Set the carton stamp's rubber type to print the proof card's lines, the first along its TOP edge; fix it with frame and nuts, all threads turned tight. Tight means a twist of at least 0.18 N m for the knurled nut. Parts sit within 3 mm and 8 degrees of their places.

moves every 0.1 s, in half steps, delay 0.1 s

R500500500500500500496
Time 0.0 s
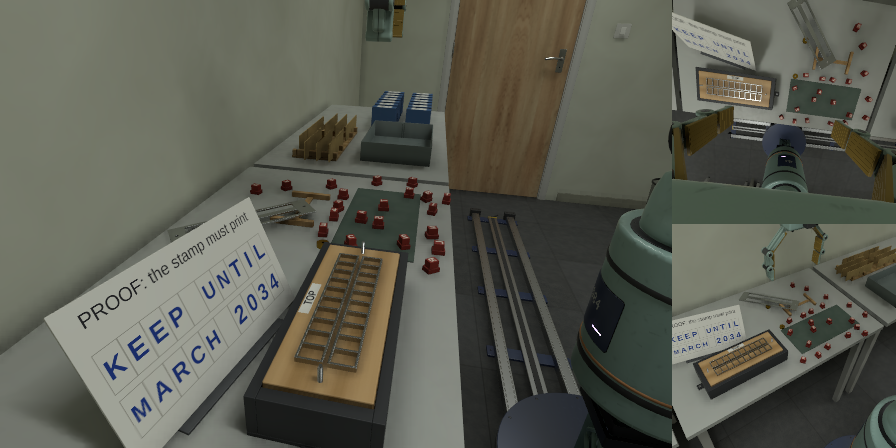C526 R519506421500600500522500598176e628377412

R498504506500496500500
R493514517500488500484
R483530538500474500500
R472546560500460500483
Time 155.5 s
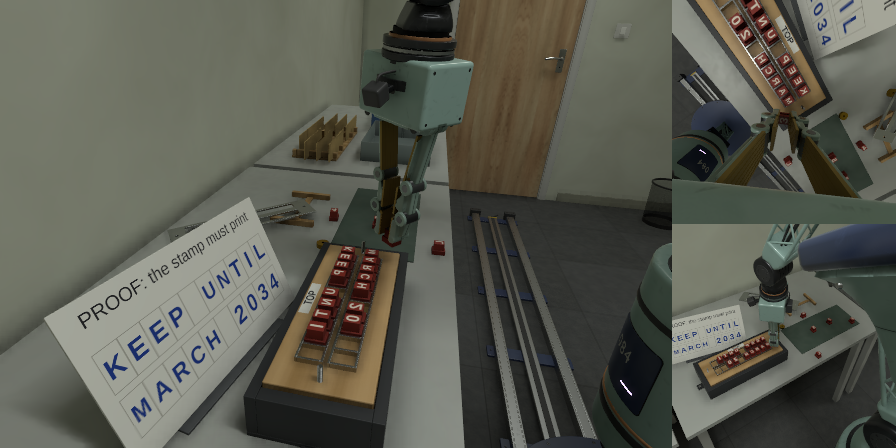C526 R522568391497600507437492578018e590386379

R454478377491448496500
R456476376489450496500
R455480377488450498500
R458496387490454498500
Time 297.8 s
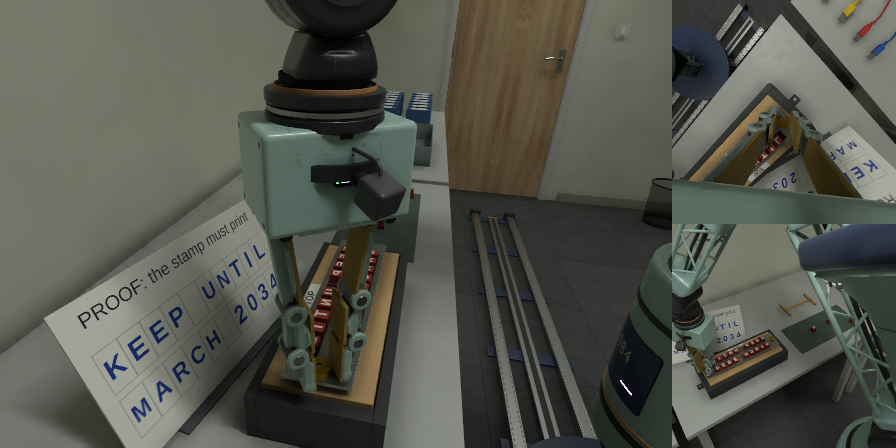C526 R498577330501600500406500467025e567399350

R492500499499582502500
R492500499497580501500
R494500500499556502500
R496500499499524502500
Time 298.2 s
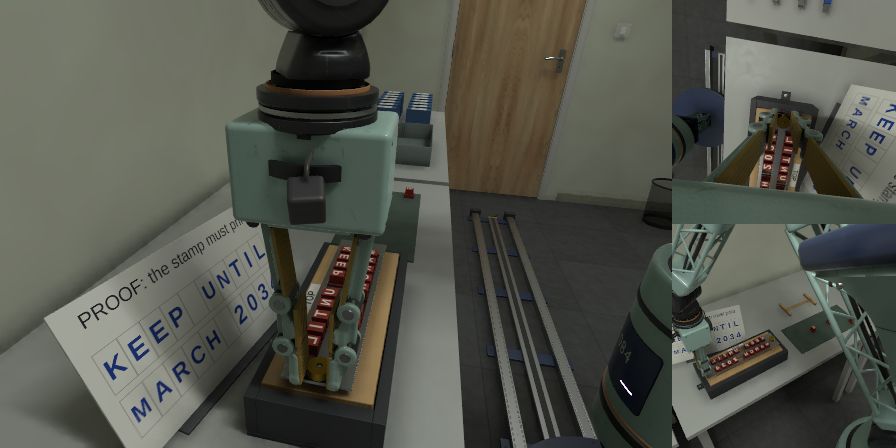C526 R496577330500600500404500527025e567400350

hold
hold
R496500500500536500500
R493500502500564500500
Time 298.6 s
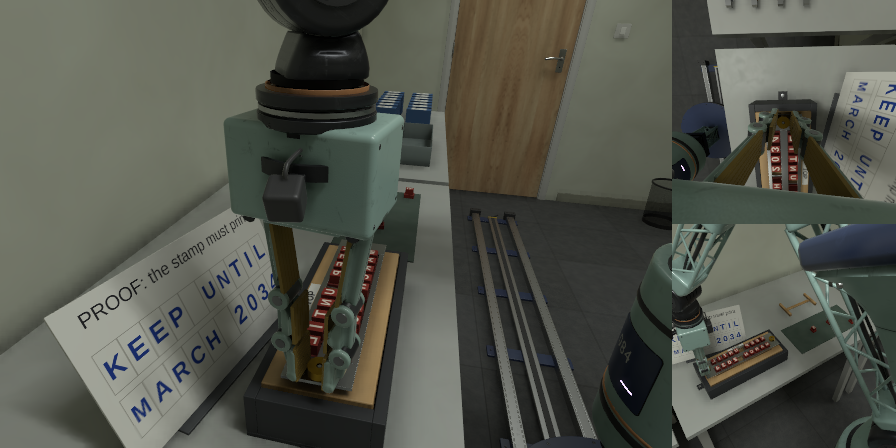C526 R496577330500600500407500537025e567400350

R496500500499548502500
hold
hold
hold
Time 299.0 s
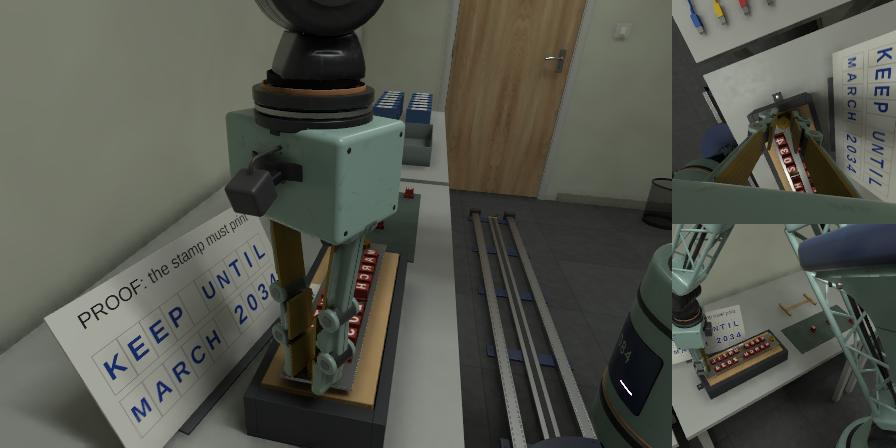C526 R495577330499600500423500564024e567400350

R497500501501534498500
R496500505501564498500
R497500503500548500500
hold
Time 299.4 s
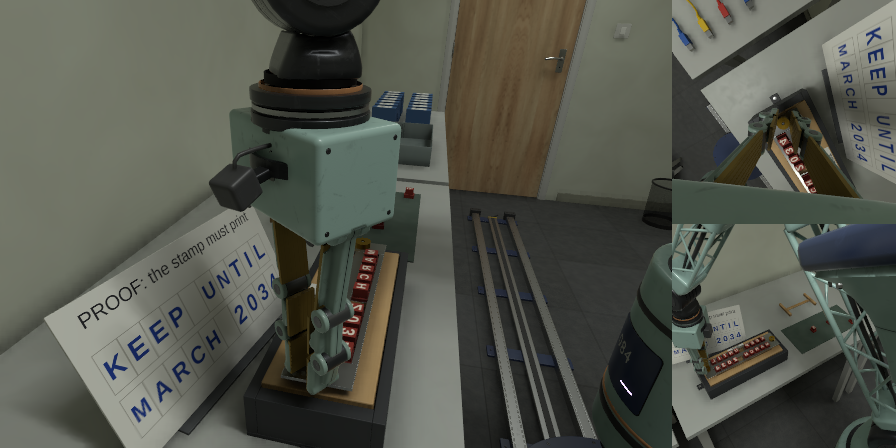C526 R495577330501600500441500581024e566400350

hold
hold
R499500504501536498500
R498500506500564500500
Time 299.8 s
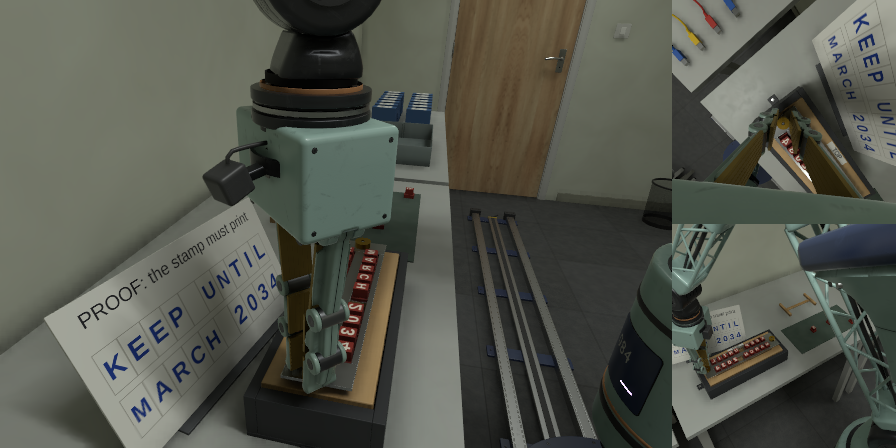C526 R495577330500600500447500585023e566400351

R499500504500548500500
hold
hold
hold
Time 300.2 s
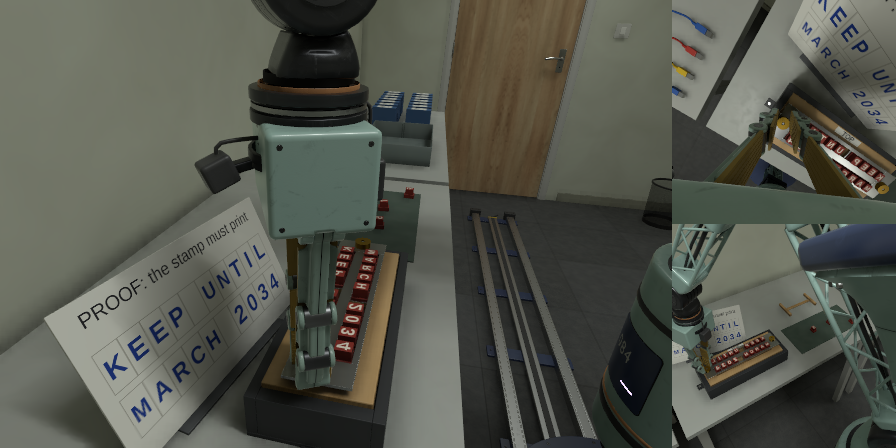C526 R494577331500600500475500597023e566400351

R501500503500536500500
R500500506500566500500
R500500504500548500500
hold
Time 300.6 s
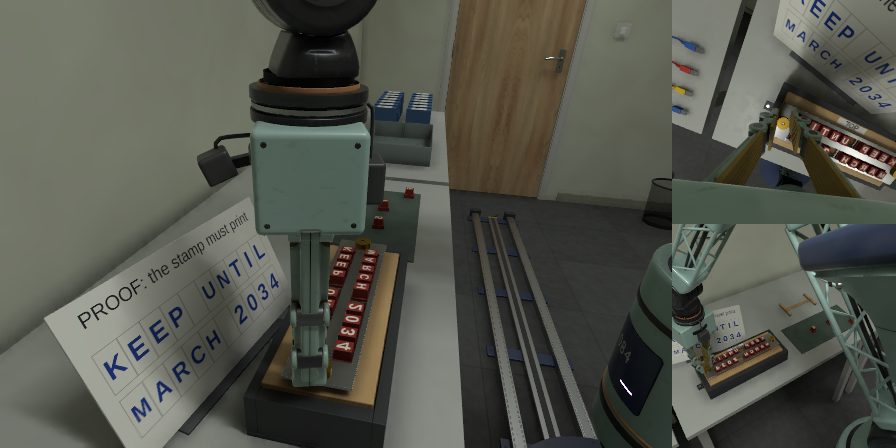C526 R494577332500600500499500600023e566400351

R502500501500504500500
hold
R502500501501502498510
R500500500501502498505
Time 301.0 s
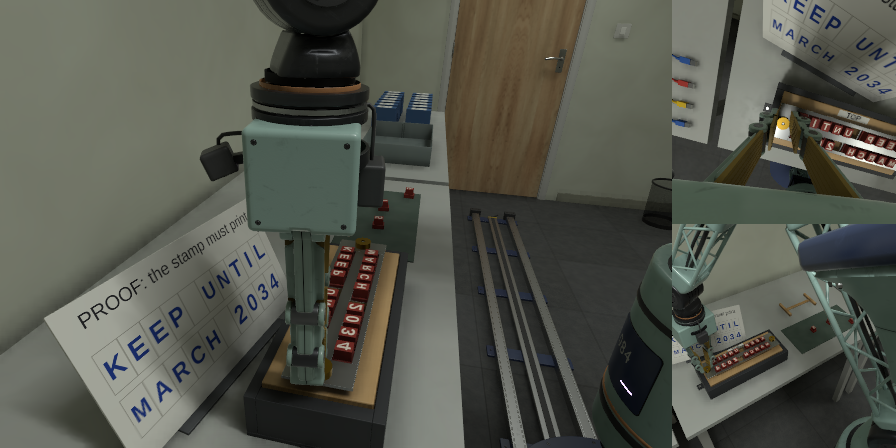C526 R494577332500600500506500600023e566400351

hold
hold
R500500500500494500500
R500500496500466500500
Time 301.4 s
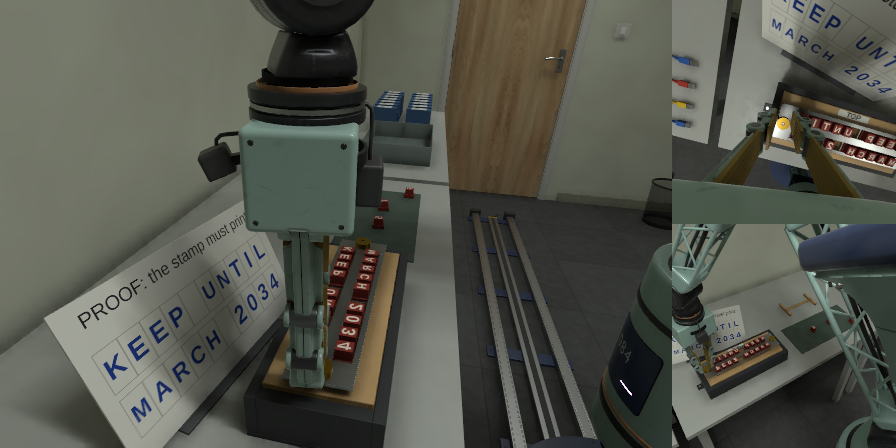C526 R494577332500600500507500600028e566400351

R498500493500436500500
R497500490500420500500
R501500492500418500500
R505500491499418502500
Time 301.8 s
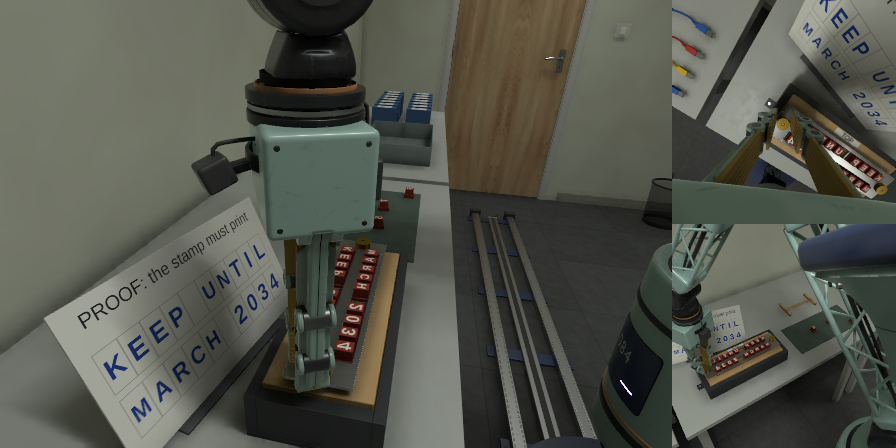C526 R494577331500600500467500594028e565400351

R507500494499420502500
R507500494500420500500
R506500496500420500500
R507500498500418500500
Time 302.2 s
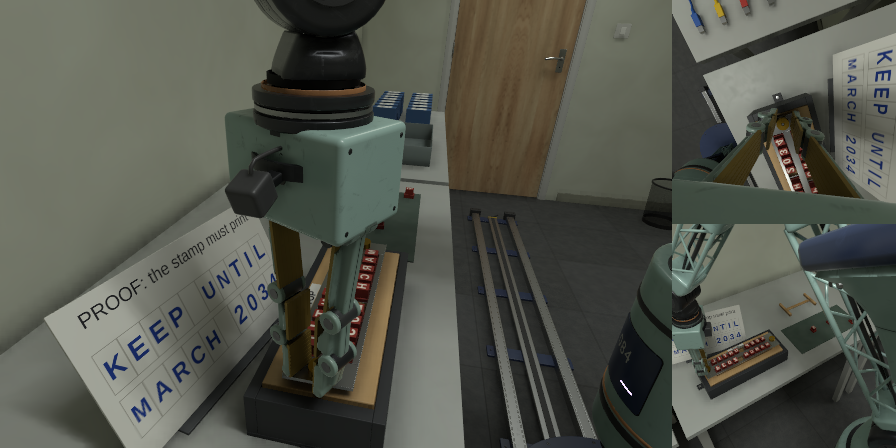C526 R495577329500600500418500557028e566400350

R508500501500418500487
R506500502500442500500
R504500501500476500500
hold
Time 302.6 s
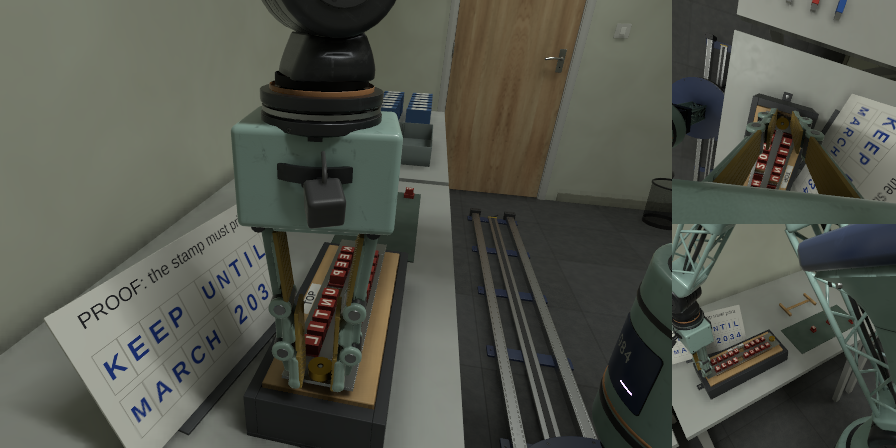C526 R497577329499600500400499505025e567399350

hold
R497500501500522500500
R495500502500554500500
R495500502500572500500
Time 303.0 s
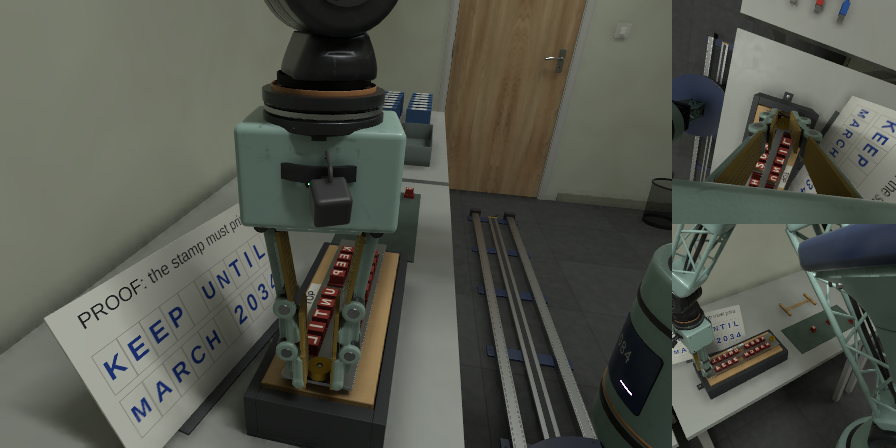C526 R497577329499600500400499509023e567399350

R495500502500552500500
R499500502500522500500
hold
hold
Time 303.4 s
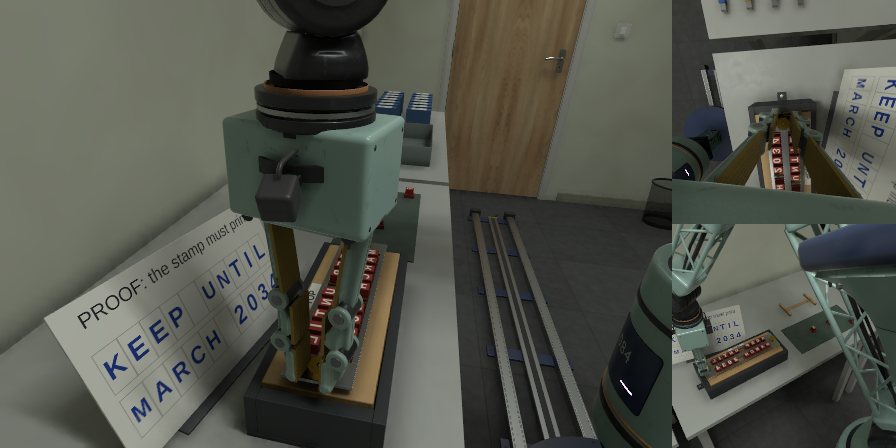C526 R496577329500600500409500542023e567400350

R499500504500536500500
R496500505500566500500
R498500506500550500500
hold
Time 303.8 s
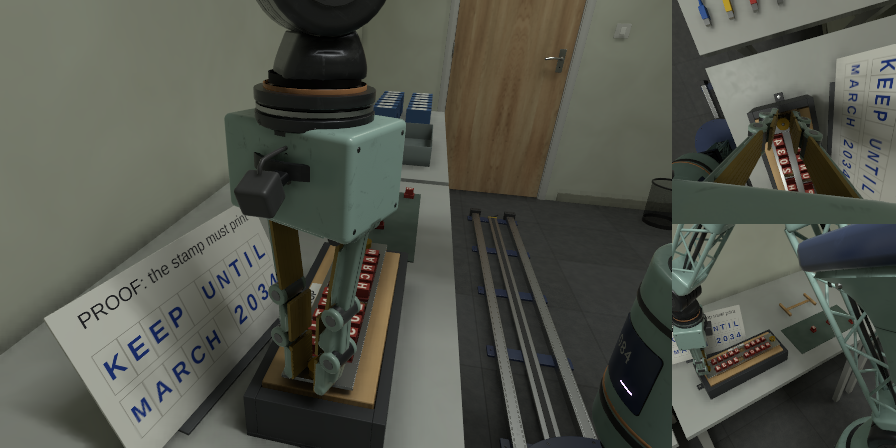C526 R495577330500600499422500563024e567400350

R503500503503504499500
hold
hold
R501500503500502500510
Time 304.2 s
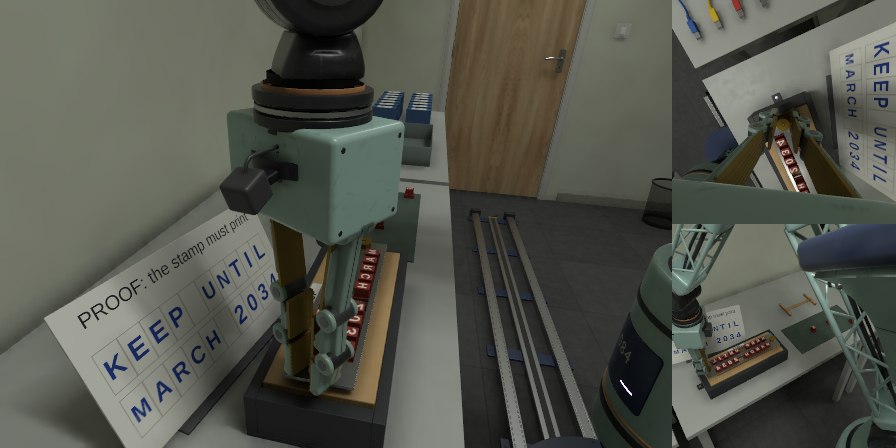C526 R495577330500600500427500568024e566400350

R501500503500502500504
hold
hold
R500500500
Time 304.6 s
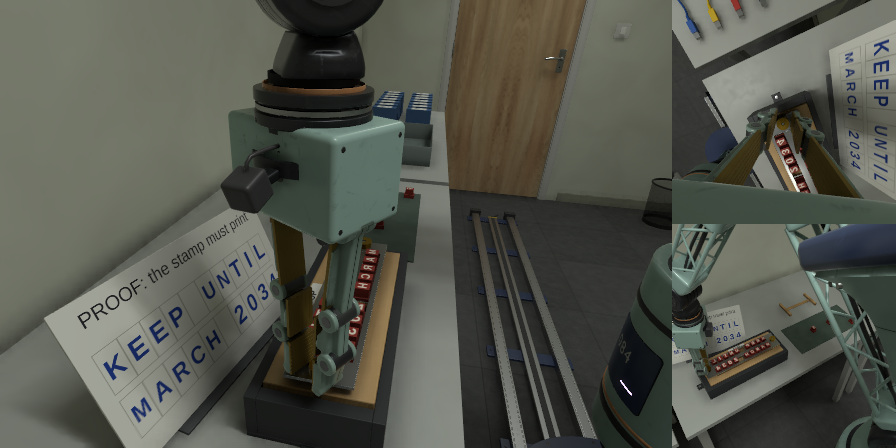C526 R495577330500600499427500569028e566400351

hold
hold
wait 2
R500484500
R502470507500496500500
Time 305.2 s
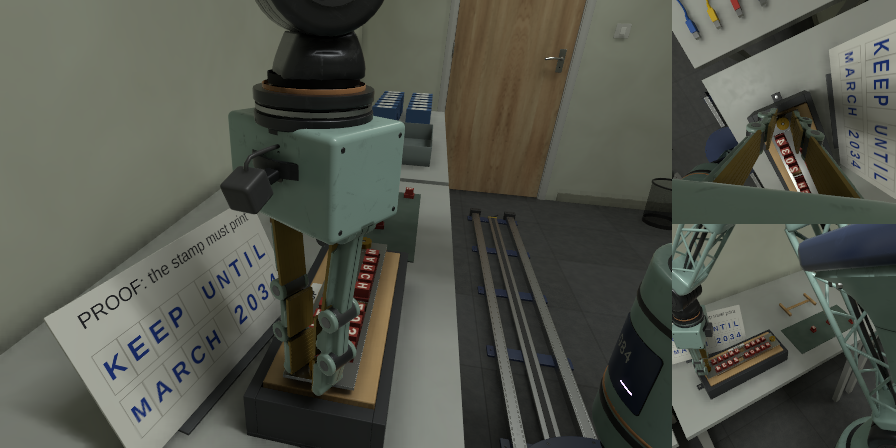C526 R495577330500600500428500569028e566400350

R510468540500482500500
R517480577500468500500
R524488608500456500500
R529496623501446498500
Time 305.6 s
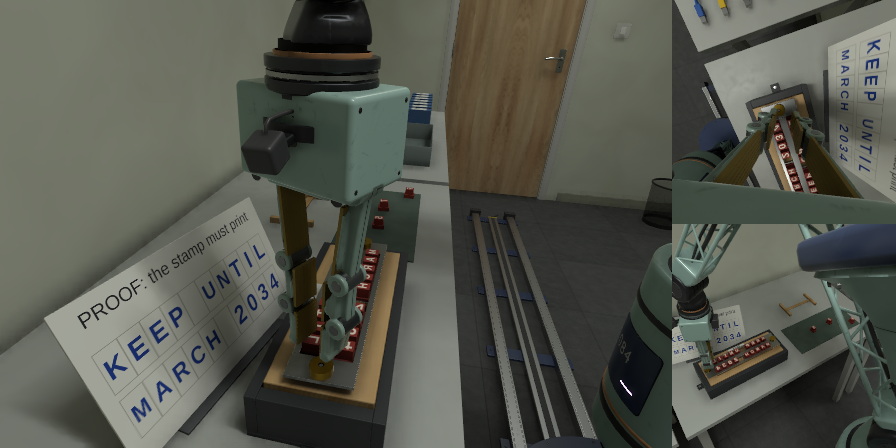C526 R497571338499600500419500559028e572396356

R528500631503444499500
R528500631503444499503
R530500627504446500500
R529500625504446500500
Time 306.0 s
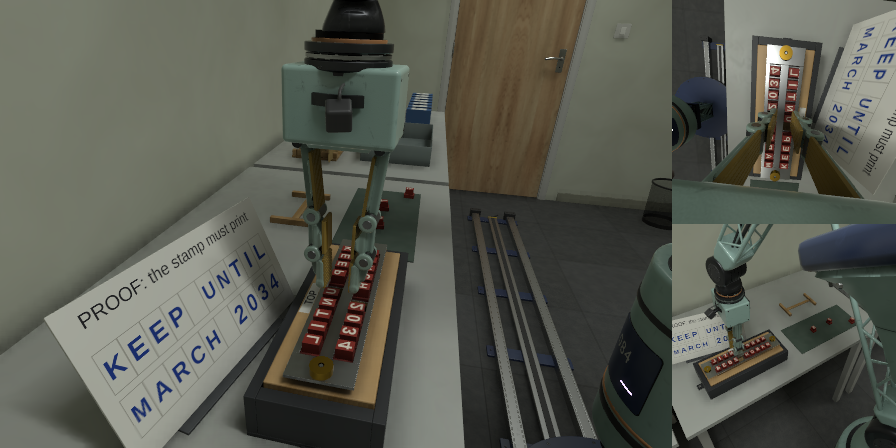C526 R503570366499600498402500521029e576392371

R528498620506448500500
R527500613506452500500
R523502595507460498500
R518502576507468498500
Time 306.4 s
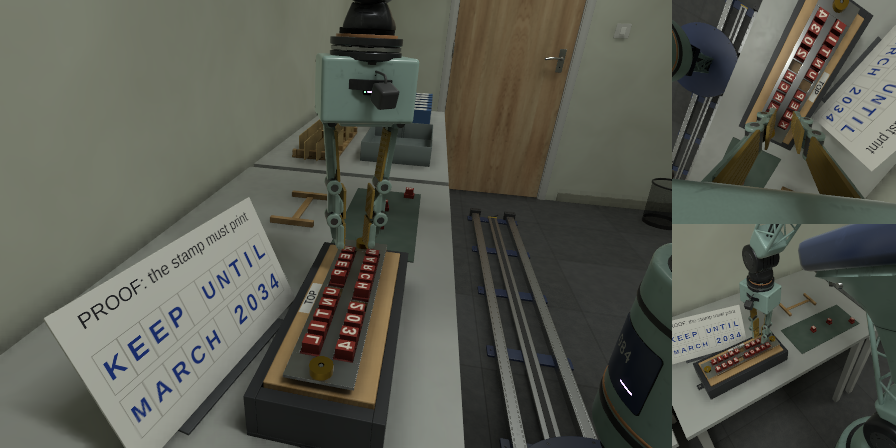C526 R509570392499600497402498482031e580391384

R512508547505480498500
R505516526505490498500
R500518511
R501510503
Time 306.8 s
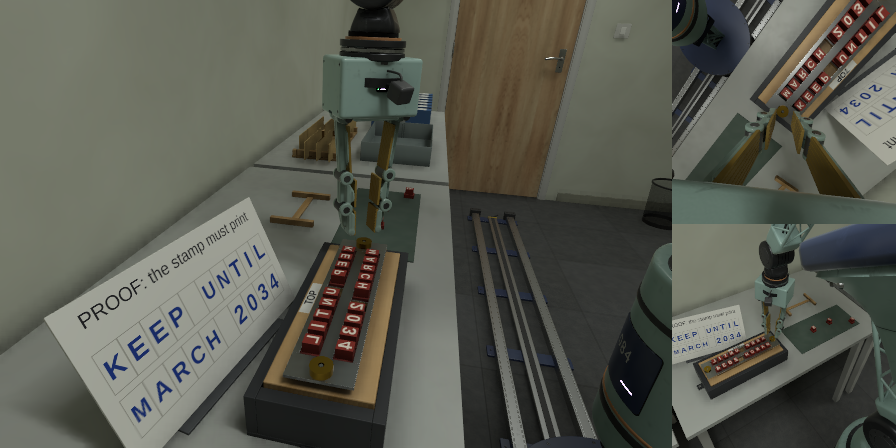C526 R512572403499600498406499466031e580391390

hold
hold
hold
R502506501
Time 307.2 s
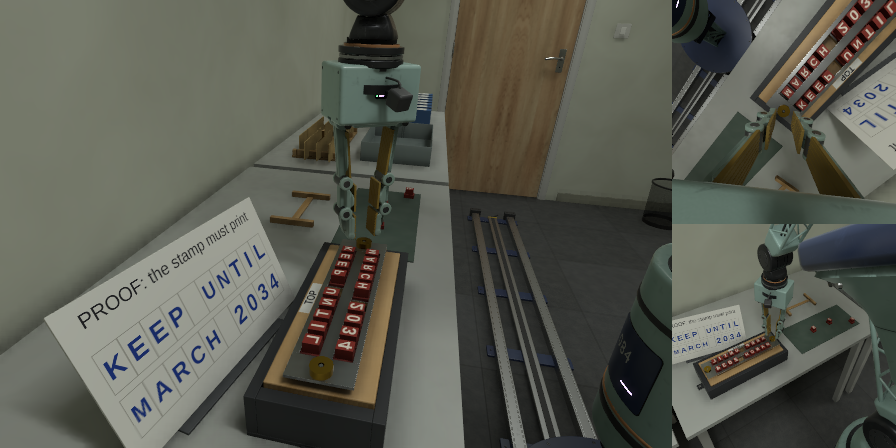C526 R512573403500600500406500465031e578392390

R503510499
R503512499
R502512501
R500510500
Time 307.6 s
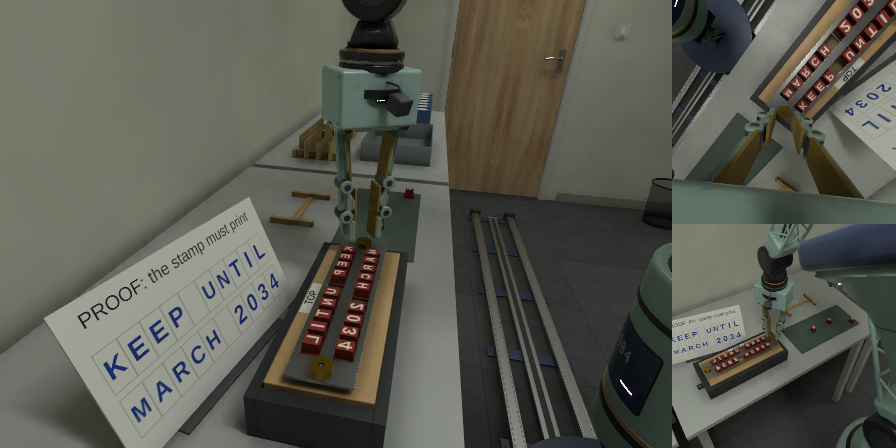C526 R512575403500600500406500466031e577393390

R500508500500498500483
hold
R500504500
R500502500
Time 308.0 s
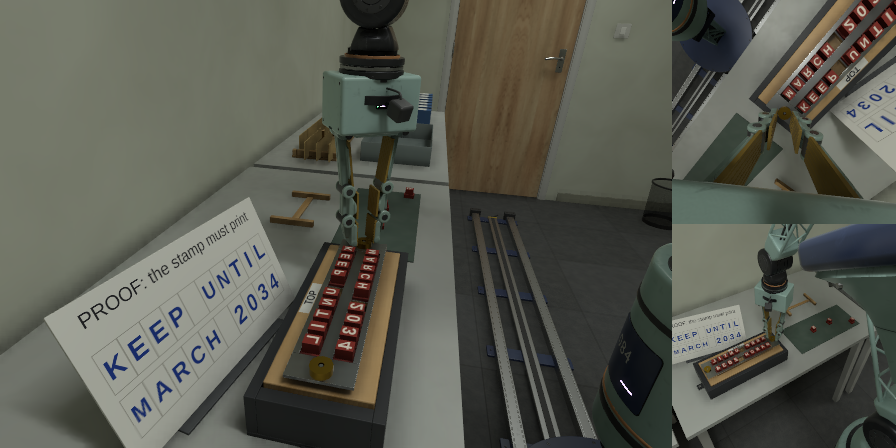C526 R512576403500600500406500465025e576393390

R500502500500506500500
R502502501500528500500
R504502501500550500500
R506502502500562500500
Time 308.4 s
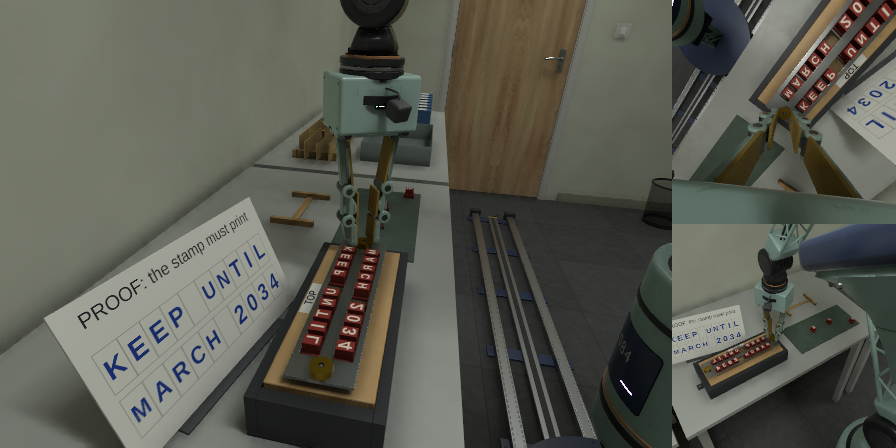C526 R513576404500600500404500473024e576393390

R504502500500558500500
R503502499500536500500
hold
R500502500500504500500
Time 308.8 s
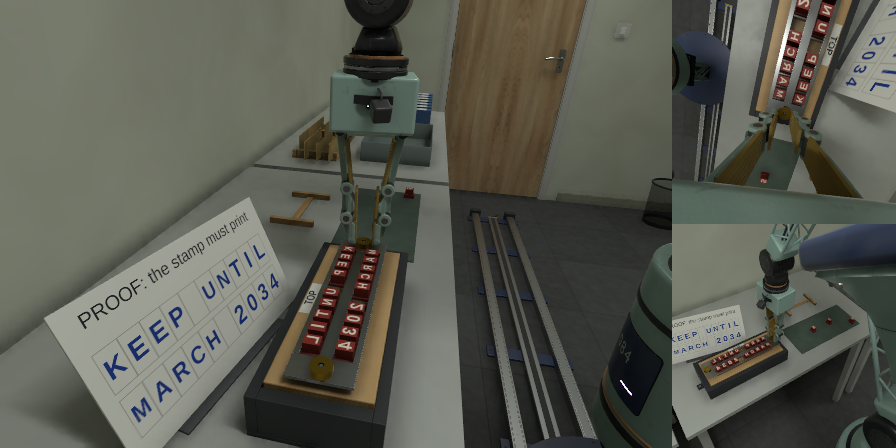C526 R513576404500600500401500510024e577393390

hold
hold
R503502499500534500500
R505502498500562500500
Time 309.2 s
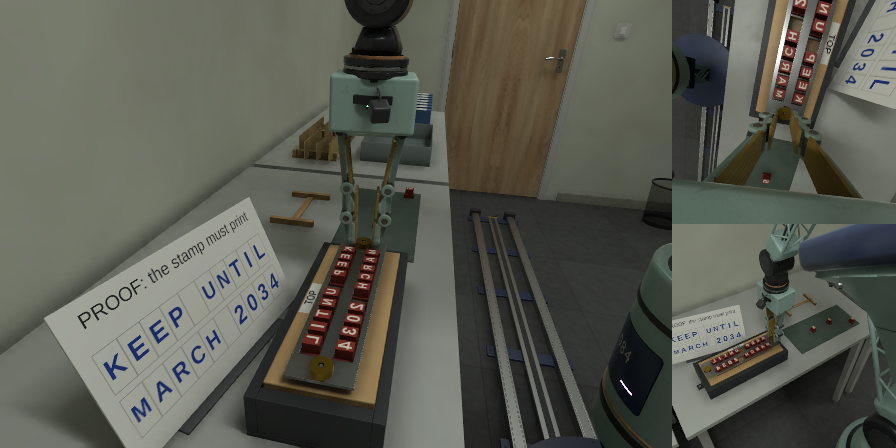C526 R514576404500600500401500512024e577393390

R504502500500548500500
hold
R500502500499504497500
R500502500501502498500
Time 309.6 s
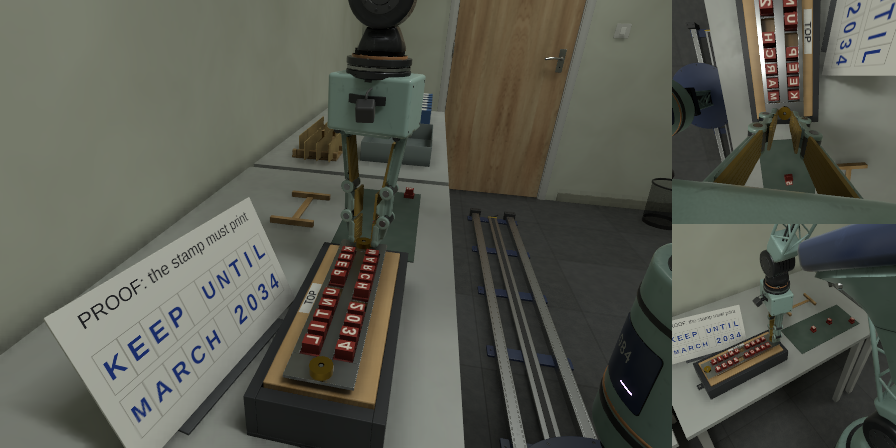C526 R514576403499600500409499541024e577392390

hold
hold
R503502499500534500500
R503502497500564500500
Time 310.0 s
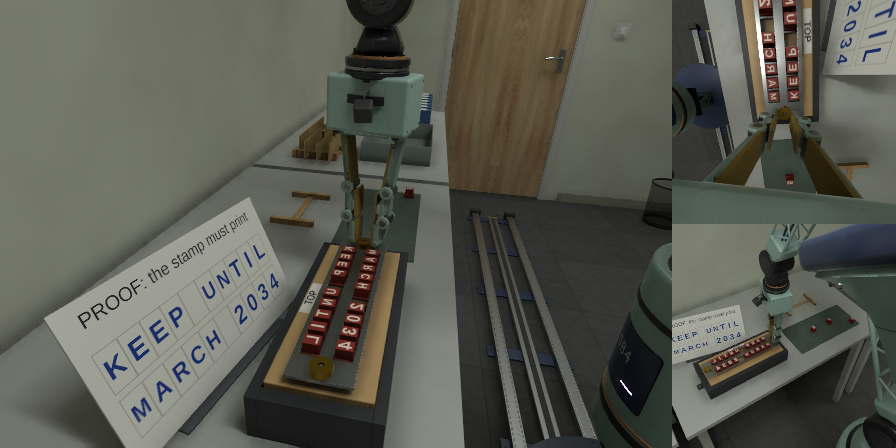C526 R514576403500600500409500542024e577393390

R503502497500550500500
hold
hold
hold
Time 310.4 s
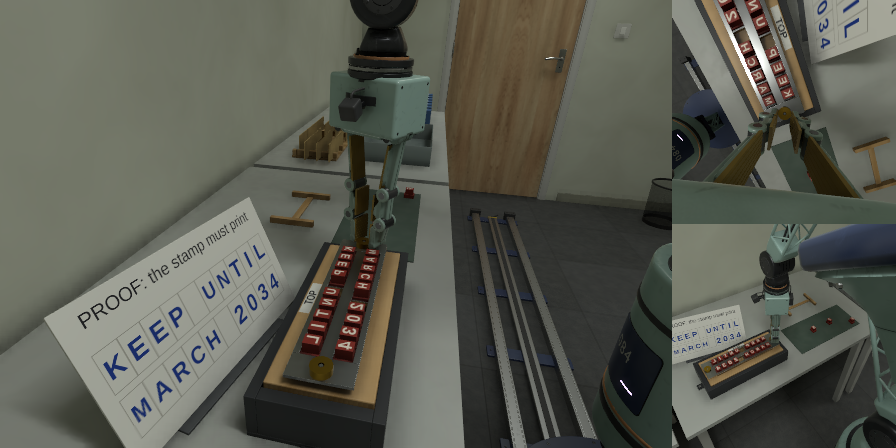C526 R515576403499600500426499567025e578392390

R503502499500534500500
R504502495500564500500
R503502497500550500500
R501500498499518497500
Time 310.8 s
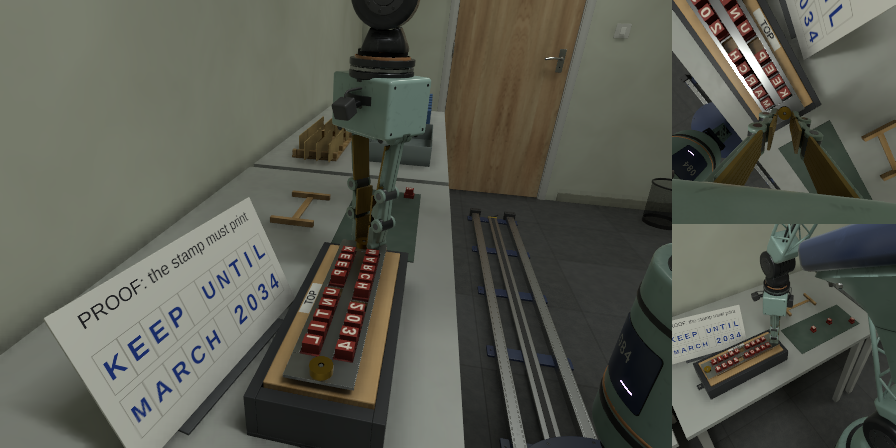C526 R515577403499600500444499583025e578392390

hold
hold
R501500496500532500500
R502500494500562500500
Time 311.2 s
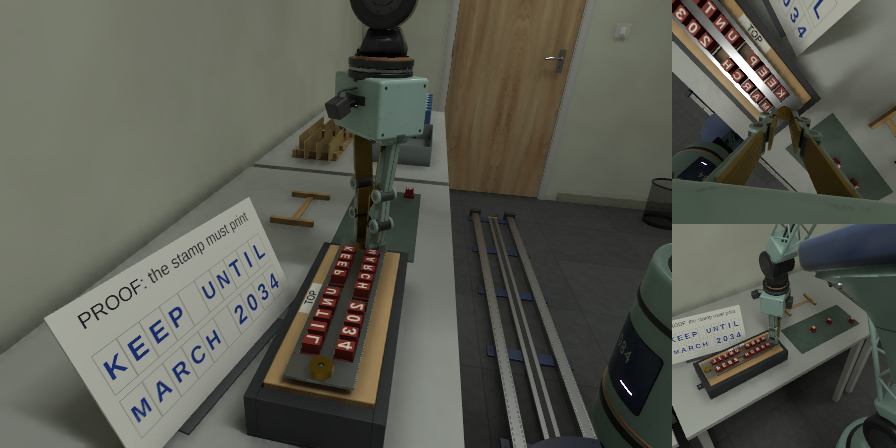C526 R515577402500600500452500587023e577392390

R501500496500548500500
R501500498498520499500
hold
R500500500500502500500
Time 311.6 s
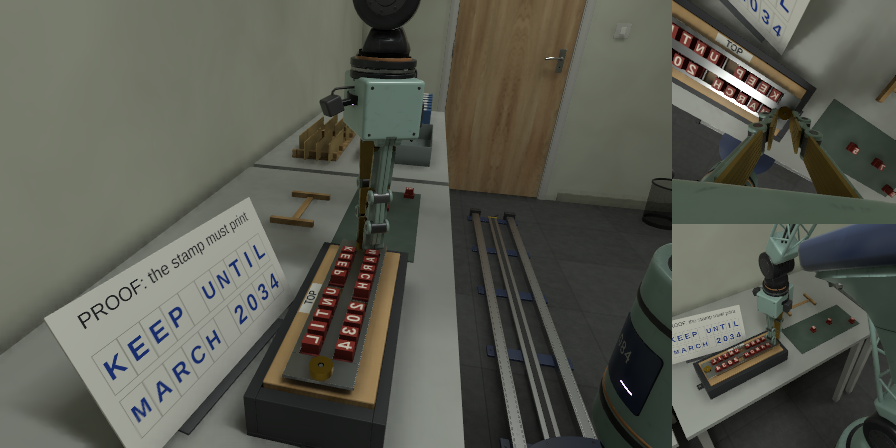C526 R516577402500600500480500598024e578392389

hold
hold
R500500496501534498500
R500500494500564500500
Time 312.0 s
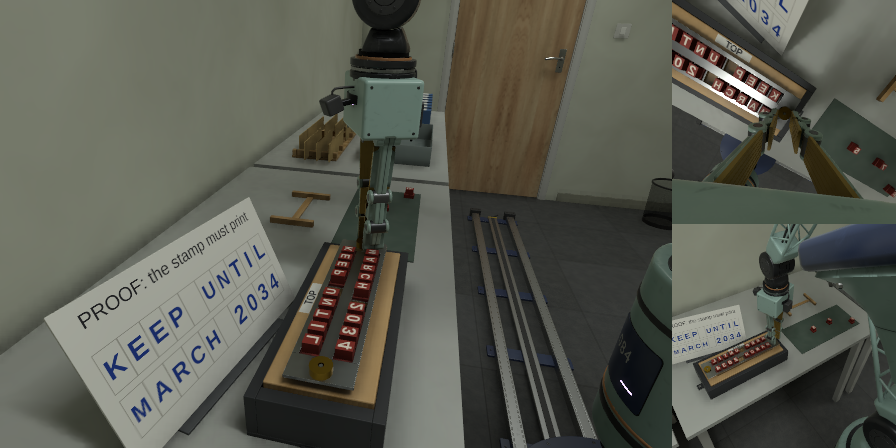C526 R516577402500600500480500598024e578392389

R500500496500550500500
R501500498
hold
hold
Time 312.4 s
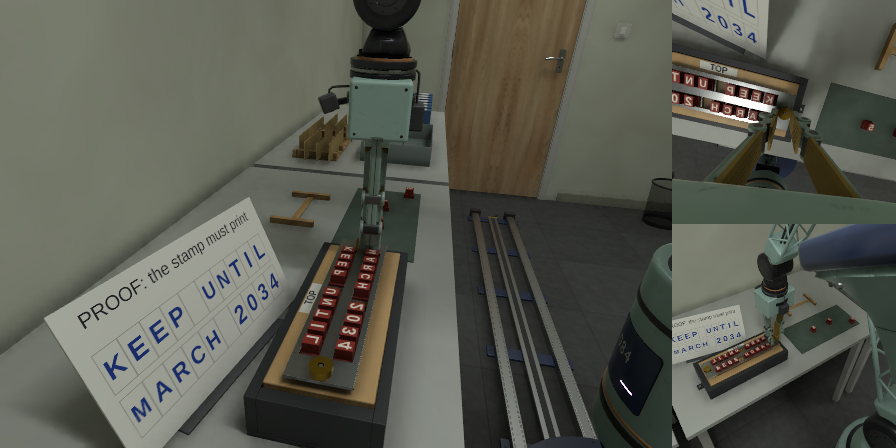C526 R516577401500600501512499599024e578392388

R500500500499500502510
R500500500500500500504
R500498500
R500486500
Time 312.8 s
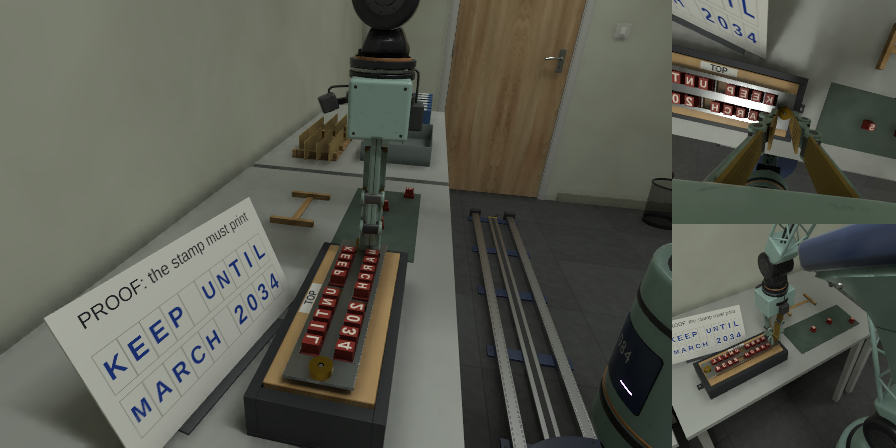C526 R516577401500600500512500599025e578392389

R500466500
R500432500500500500507
R500406500500500500529
R500396500
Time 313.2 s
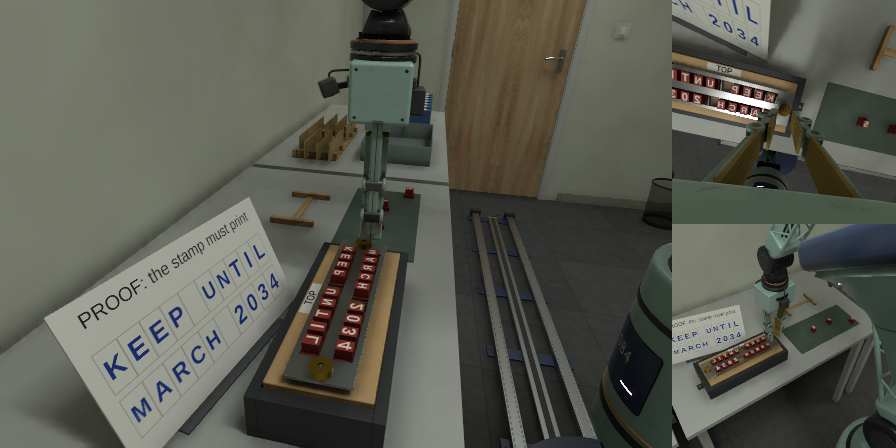C526 R516569401500600501512499599028e584389387

R500406500498500499533
R500426500
R500448500499500497507
R498470499
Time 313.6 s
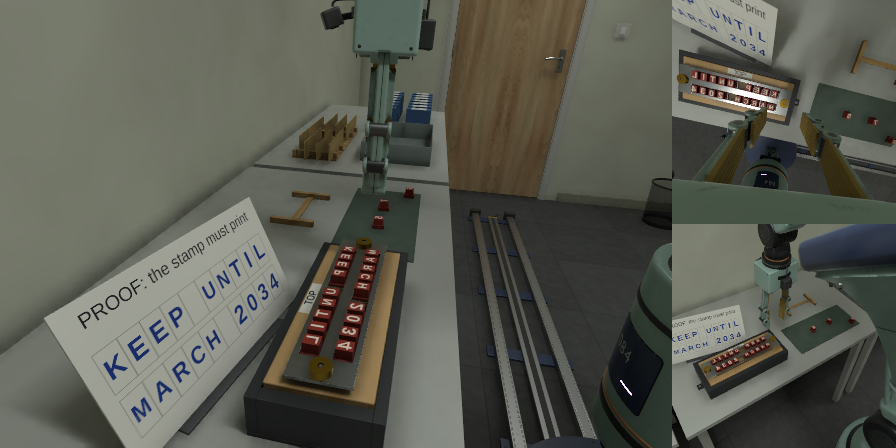C526 R516549401499600500512500599068e600382384

R500486500
R498496499
hold
R500500500
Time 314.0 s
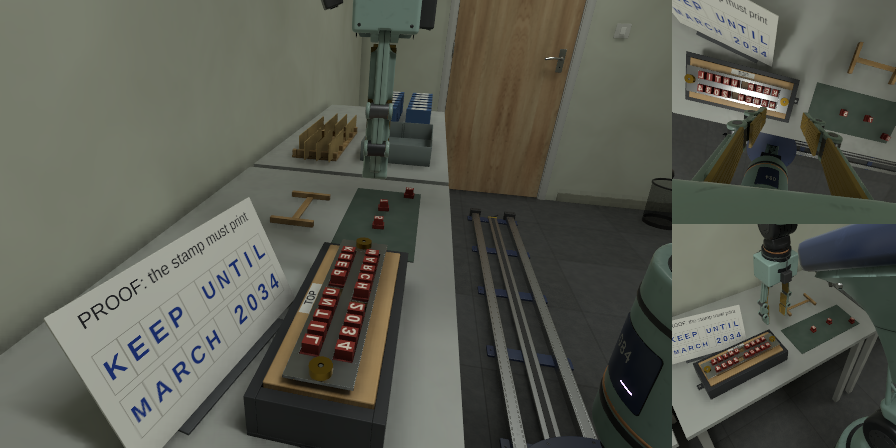C526 R516544401500600500512500599070e603382384

hold
hold
hold
hold
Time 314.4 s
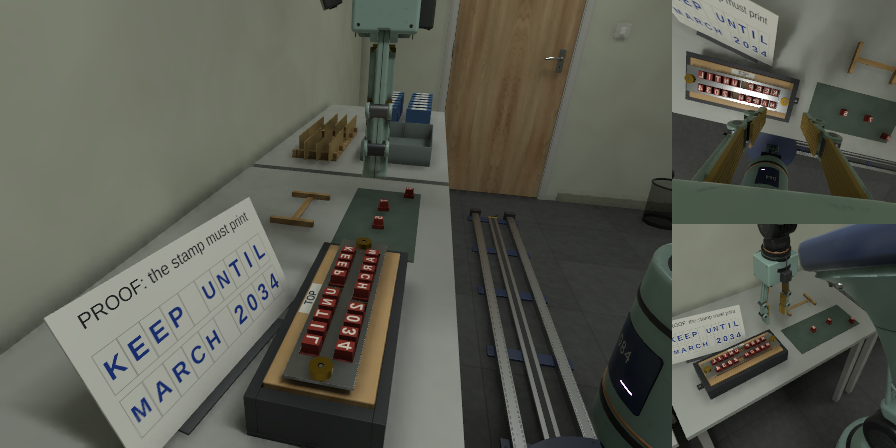C526 R516544401500600500512500599070e603382384

hold
hold
hold
hold
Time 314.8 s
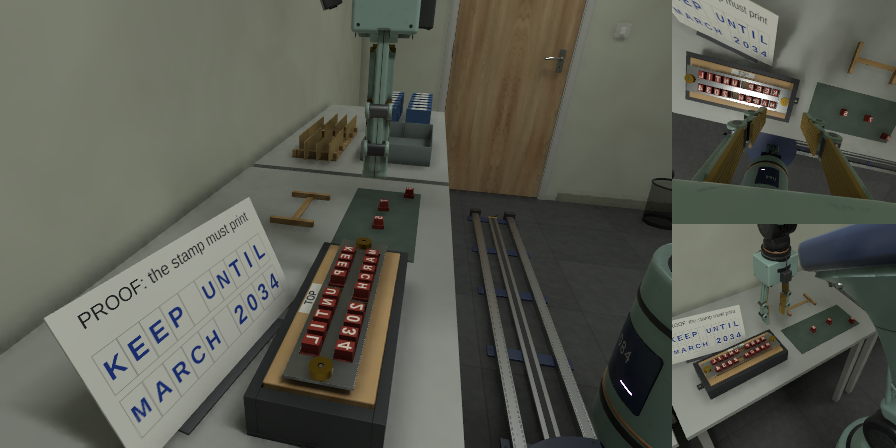C526 R516544401500600500512500599070e603382384

done
